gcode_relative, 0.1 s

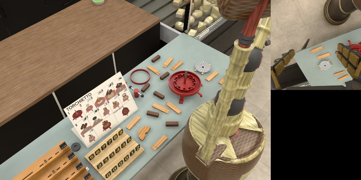R 210 -502 327, -1 1 -100, 27 96 0, 127. Base. Camera -259 725 1415, 52 -39 -76, -65 -76 -5

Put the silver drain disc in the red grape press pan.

G91 G1 X19.9 Y-0.3 Z-17.4 A-0.4 B-0.3 C-4.6 S126.0
